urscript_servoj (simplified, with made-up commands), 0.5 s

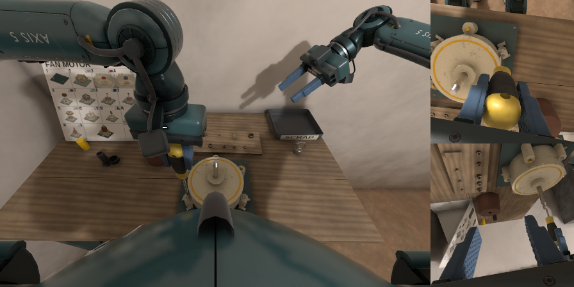R joints 100 49 -97 72 -35 87 97, 507 -205 255, -20 72 -66, -97 -26 1, 52. L joints 111 31 -90 126 -66 89 -93, 291 74 230, -6 2 -100, 13 99 1, 31. Torso joints 386. Base. Head 0 49. Camera 107 0 491, 66 0 -75, 0 -100 0
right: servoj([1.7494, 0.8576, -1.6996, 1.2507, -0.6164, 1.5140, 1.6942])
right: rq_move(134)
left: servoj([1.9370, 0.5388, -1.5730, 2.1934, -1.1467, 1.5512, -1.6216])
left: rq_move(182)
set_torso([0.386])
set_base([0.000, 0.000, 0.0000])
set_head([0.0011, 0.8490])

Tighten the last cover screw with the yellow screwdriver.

right: servoj([1.7491, 0.8583, -1.6997, 1.2516, -0.6167, 1.5132, 1.6936])
left: servoj([2.0866, 0.5599, -1.7251, 2.2008, -1.1035, 1.3907, -0.5229])
left: rq_move(254)
